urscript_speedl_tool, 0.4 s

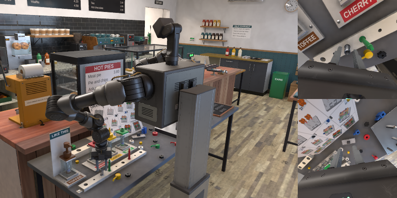R -70 584 1829, -1 100 0, 91 1 40, 32. L -239 795 1234, 0 100 1, 98 0 18, 34. Base. Camera 856, 1 29 96, 100 -3 0

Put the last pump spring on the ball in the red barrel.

speedl(in_tool([0.000, 0.000, 0.000, 0.00, 0.00, 0.00]), a=5) # right
rq_move(181) # right
speedl(in_tool([-0.001, -0.001, -0.001, 0.00, 0.00, 0.00]), a=5) # left
rq_move(221) # left
set_base([0.000, 0.000, 0.000])
